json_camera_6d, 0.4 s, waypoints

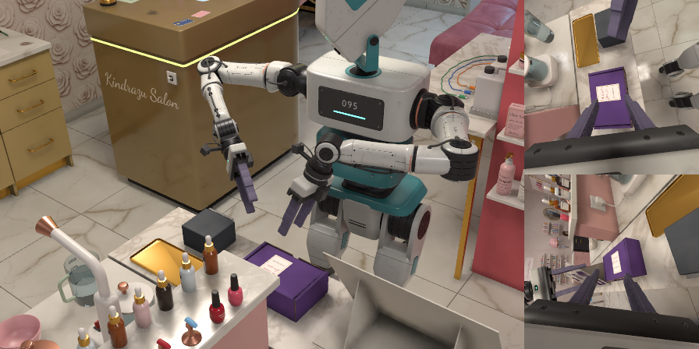R -31 81 1838, 30 84 -46, -12 51 85, 58. L 77 135 1710, -33 77 55, 62 -26 74, 61. Base. Camera 1233, -4 -84 -53
{"right": {"position": [-0.031, 0.081, 1.838], "rotation": [-0.947, 0.200, -0.250, -0.116, 0.513, 0.851], "gripper": 0.058}, "left": {"position": [0.077, 0.135, 1.710], "rotation": [-0.709, -0.584, 0.394, 0.623, -0.258, 0.739], "gripper": 0.061}, "base": [0.000, 0.000, 0.000]}

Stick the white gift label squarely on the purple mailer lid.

{"right": {"position": [-0.034, 0.079, 1.838], "rotation": [-0.947, 0.200, -0.252, -0.116, 0.517, 0.848], "gripper": 0.061}, "left": {"position": [0.080, 0.129, 1.705], "rotation": [-0.710, -0.581, 0.398, 0.624, -0.256, 0.738], "gripper": 0.060}, "base": [0.000, 0.000, 0.000]}
